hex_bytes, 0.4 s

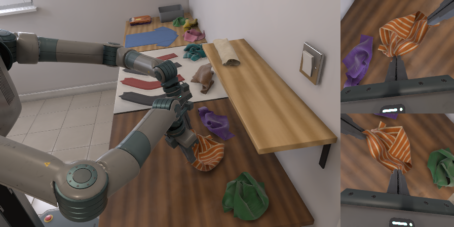R -2 695 724, 23 96 19, 64 0 -77, 2. L -3 696 889, 25 94 -22, -65 0 -76, 2. Base. Camera 1528, -6 56 82, 99 11 0

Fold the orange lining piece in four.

7806A756087B7EF67BF706E19215177E37A7865FFF800800800
